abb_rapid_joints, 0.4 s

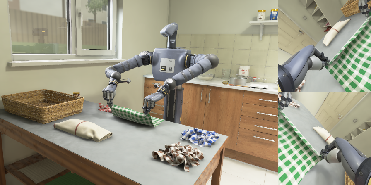R joints 58 44 -66 95 35 -49 43, 658 -176 98, 25 7 -97, 93 25 26, 0, tips 15 43 124, 25 49 125, 7 49 127, -10 43 56, -22 42 51. L joints 96 30 -123 81 49 -18 62, 691 106 99, 23 -12 -97, -85 46 -26, 0, tips 14 -45 124, 24 -48 125, 6 -51 125, -10 -43 56, -22 -42 51. Torso joints 681. Base. Camera 1751 604 463, -87 -45 -21, -47 88 4
T_ROB_R: MoveAbsJ [58.2,43.8,-66.5,95.0,35.4,-49.4,42.6], vmax, fine, tool0;
T_ROB_R: g_MoveTo 0.0;
T_ROB_R: Set_thumb [14.8,43.3,124.0];
T_ROB_R: Set_index [24.8,49.1,125.4];
T_ROB_R: Set_middle [6.6,48.6,126.6];
T_ROB_R: Set_ring [-9.8,42.9,55.7];
T_ROB_R: Set_little [-21.8,41.5,50.9];
T_ROB_L: MoveAbsJ [96.3,30.5,-122.7,81.4,48.8,-18.0,61.8], vmax, fine, tool0;
T_ROB_L: g_MoveTo 0.0;
T_ROB_L: Set_thumb [14.0,-45.0,123.7];
T_ROB_L: Set_index [24.5,-47.9,125.0];
T_ROB_L: Set_middle [6.4,-50.8,125.3];
T_ROB_L: Set_ring [-10.2,-43.1,55.9];
T_ROB_L: Set_little [-22.0,-41.7,50.7];
Set_torso [680.8];
Set_base [0.0,0.0,0.0];

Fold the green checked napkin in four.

T_ROB_R: MoveAbsJ [57.8,48.1,-64.7,106.4,34.9,-56.2,46.6], vmax, fine, tool0;
T_ROB_R: Set_thumb [20.2,80.8,101.8];
T_ROB_R: Set_index [16.3,28.8,114.6];
T_ROB_R: Set_middle [2.9,28.1,112.3];
T_ROB_R: Set_ring [-10.7,42.6,55.8];
T_ROB_R: Set_little [-21.4,41.5,51.0];
T_ROB_L: MoveAbsJ [99.3,37.6,-119.7,94.5,45.0,-25.3,64.1], vmax, fine, tool0;
T_ROB_L: Set_thumb [20.6,-81.7,101.5];
T_ROB_L: Set_index [17.1,-29.7,115.5];
T_ROB_L: Set_middle [3.8,-31.9,113.2];
T_ROB_L: Set_ring [-10.6,-42.9,55.6];
T_ROB_L: Set_little [-21.5,-41.5,50.9];
